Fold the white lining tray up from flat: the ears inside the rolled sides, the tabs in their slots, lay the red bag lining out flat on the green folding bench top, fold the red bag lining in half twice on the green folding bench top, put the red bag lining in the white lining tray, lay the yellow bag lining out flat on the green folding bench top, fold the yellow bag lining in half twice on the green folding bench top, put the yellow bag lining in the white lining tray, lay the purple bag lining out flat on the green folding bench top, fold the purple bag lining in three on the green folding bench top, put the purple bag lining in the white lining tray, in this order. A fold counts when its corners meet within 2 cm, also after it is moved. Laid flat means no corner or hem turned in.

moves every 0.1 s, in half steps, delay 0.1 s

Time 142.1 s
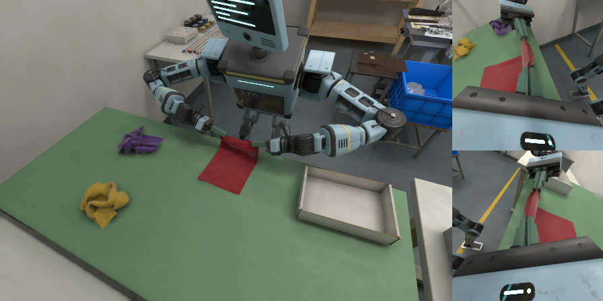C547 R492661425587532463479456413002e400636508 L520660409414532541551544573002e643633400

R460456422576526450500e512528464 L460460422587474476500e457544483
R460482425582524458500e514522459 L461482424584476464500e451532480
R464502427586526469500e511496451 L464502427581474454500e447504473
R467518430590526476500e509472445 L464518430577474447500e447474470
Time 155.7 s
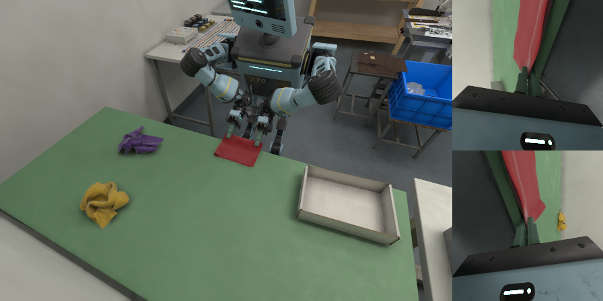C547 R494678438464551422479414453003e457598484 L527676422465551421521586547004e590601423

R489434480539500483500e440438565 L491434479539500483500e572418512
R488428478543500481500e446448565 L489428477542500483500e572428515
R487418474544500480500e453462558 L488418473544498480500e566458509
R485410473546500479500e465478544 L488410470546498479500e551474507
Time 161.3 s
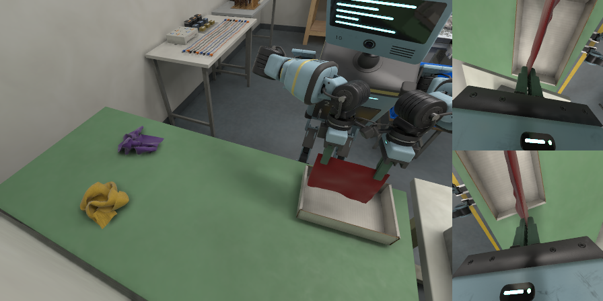C547 R573630355492598481461479410003e534582430 L606628339491598481539521590004e685582363

B504517500
B503515500
B503512501
B503509501
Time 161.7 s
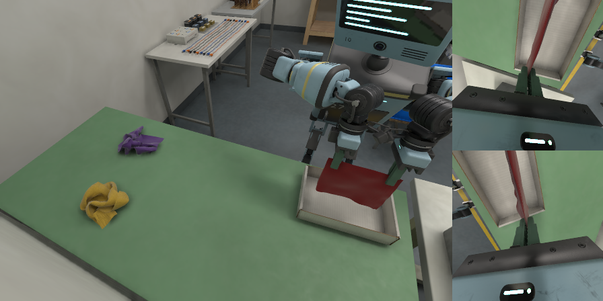C547 R580630350492598481461479410003e541582424 L612628335491598481539521590004e693582358

B502506500
hold
hold
hold
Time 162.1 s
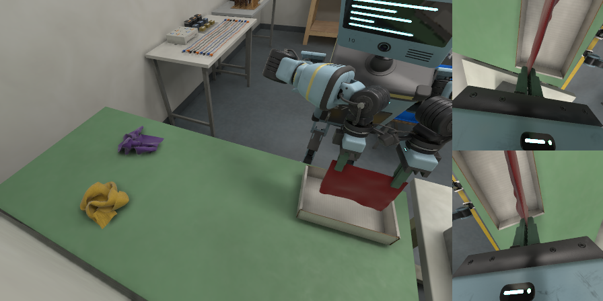C547 R581630349492598481461479410003e542582423 L613628334491598481539521590004e694582357

hold
hold
hold
hold
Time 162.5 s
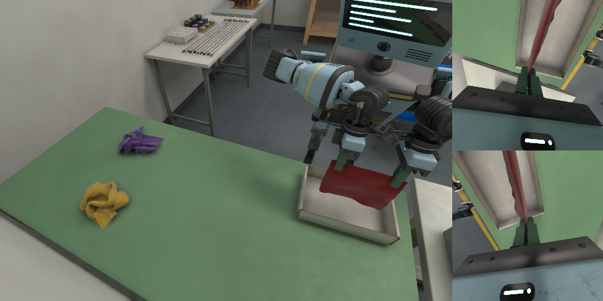C547 R581630349492598481461479410003e542582423 L613628334491598481539521590004e694582357

hold
hold
hold
R500500500 L500500500
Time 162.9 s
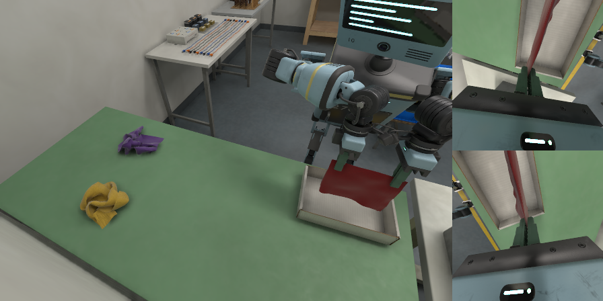C547 R581630349492598481461479410003e542582423 L613628334491598481539521590004e694582357

hold
hold
hold
hold
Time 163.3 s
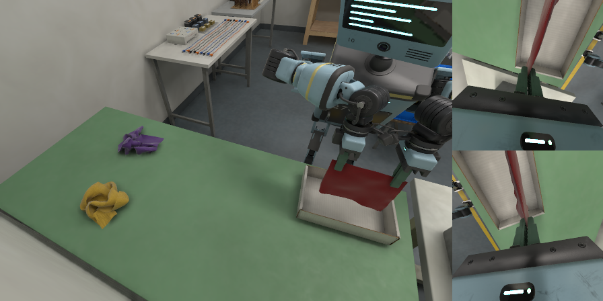C547 R581630349492598481461479410003e542582423 L613628334491598481539521590004e694582357

hold
hold
hold
R495504483496498501500 L496504484496498501500
